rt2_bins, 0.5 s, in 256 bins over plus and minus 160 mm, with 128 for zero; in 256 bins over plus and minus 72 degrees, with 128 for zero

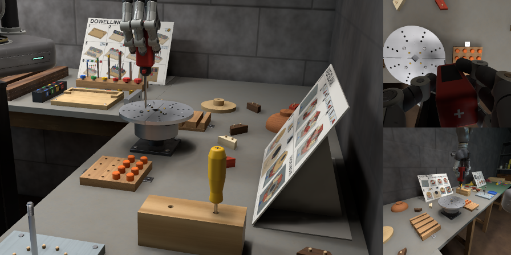R 483 192 310, 11 -5 -99, 40 -91 9, 38, tips 0 -26 175, 30 21 177, 0 35 179, -30 21 177. Camera 1241 -630 478, -57 76 -33, 80 61 3

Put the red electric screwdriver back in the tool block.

0 206 64 123 128 128 99 218 128 127 128 128 129 129 128 128 128 128 128 128
